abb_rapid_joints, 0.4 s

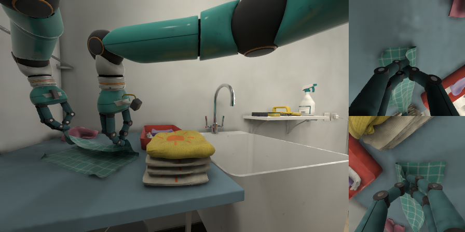R joints 117 15 -77 68 78 -84 -77, 545 138 74, 32 2 -95, -87 41 -28, 0, tips 0 -2 145, 12 7 148, -12 -3 145. L joints 127 19 124 64 -96 -82 103, 641 381 97, 22 -17 -96, 88 -39 28, 0, tips 0 0 142, 12 -2 147, -12 4 144. Torso joints 434. Base. Head -3 3. Camera 194 -5 159, 100 -5 -5, -5 -100 0
T_ROB_R: MoveAbsJ [116.7,15.3,-76.6,68.3,78.4,-84.1,-77.0], vmax, fine, tool0;
T_ROB_R: g_MoveTo 0.0;
T_ROB_R: Set_thumb [0.0,-2.1,145.4];
T_ROB_R: Set_index [11.5,7.5,147.6];
T_ROB_R: Set_middle [-11.5,-3.2,145.3];
T_ROB_L: MoveAbsJ [126.8,18.6,124.3,63.7,-96.1,-81.7,102.8], vmax, fine, tool0;
T_ROB_L: g_MoveTo 0.0;
T_ROB_L: Set_thumb [0.0,0.0,142.4];
T_ROB_L: Set_index [11.5,-2.4,146.9];
T_ROB_L: Set_middle [-11.5,4.2,144.0];
Set_torso [433.8];
Set_base [0.0,0.0,0.0];
Set_head [-2.9,2.8];

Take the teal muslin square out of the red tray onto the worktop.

T_ROB_R: MoveAbsJ [116.7,14.5,-76.9,68.5,78.2,-84.6,-76.3], vmax, fine, tool0;
T_ROB_R: Set_thumb [0.0,12.1,137.9];
T_ROB_R: Set_index [11.5,-6.5,141.8];
T_ROB_R: Set_middle [-11.5,-10.5,141.3];
T_ROB_L: MoveAbsJ [126.9,17.9,124.3,66.6,-95.8,-81.4,100.4], vmax, fine, tool0;
T_ROB_L: Set_thumb [0.0,-22.2,127.2];
T_ROB_L: Set_index [11.5,20.7,132.5];
T_ROB_L: Set_middle [-11.5,20.7,134.0];
Set_base [0.1,0.0,0.0];
Set_head [-2.8,2.9];
